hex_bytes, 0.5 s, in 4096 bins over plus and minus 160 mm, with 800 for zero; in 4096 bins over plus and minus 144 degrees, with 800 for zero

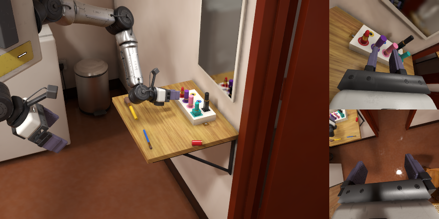R -270 697 866, 62 73 28, 37 4 -93, 94. L 52 1085 1618, 88 26 40, 47 -37 -80, 31. Base. Camera 2016, 0 58 81, 100 -1 0

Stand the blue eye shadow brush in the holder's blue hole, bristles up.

800800800800800800000726A014FA8C57A3567ACB800800800
